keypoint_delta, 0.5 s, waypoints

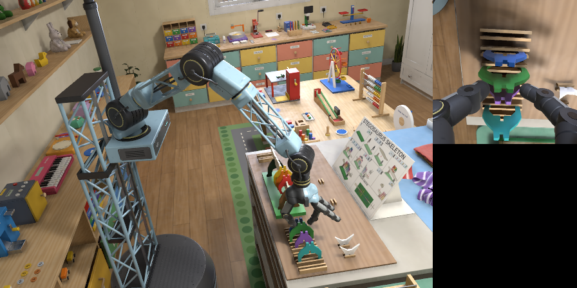R 208 945 1035, 0 100 0, 100 0 8, 41, tips 0 -33 176, 30 125 157, 0 31 178, -30 125 157. Camera 1071, -6 48 87, 99 12 0

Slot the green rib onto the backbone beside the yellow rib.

R500505500508500501492500499t500505500i500500500m500495500r500500500
